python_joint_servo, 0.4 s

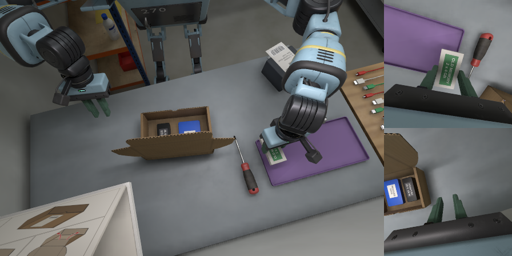R joints 145 47 -100 111 -89 82 -116, 536 -212 152, 33 0 -94, 1 -100 0, 24. L joints 131 34 -99 61 95 -86 40, 674 300 83, 11 2 -99, 21 -98 1, 48. Torso joints 354. Base. Camera 801 62 703, -32 -1 -95, 8 100 -4
right.servo_j([2.532, 0.816, -1.750, 1.943, -1.561, 1.436, -2.032])
right.gripper.move(0.024)
left.servo_j([2.278, 0.585, -1.724, 1.071, 1.656, -1.493, 0.690])
left.gripper.move(0.048)
torso.move(0.354)
base.move(0.000, 0.000, 0.000)

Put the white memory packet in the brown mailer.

right.servo_j([2.528, 0.817, -1.752, 1.945, -1.564, 1.432, -2.031])
left.servo_j([2.339, 0.652, -1.687, 1.426, 1.672, -1.544, 0.919])
left.gripper.move(0.032)
torso.move(0.355)
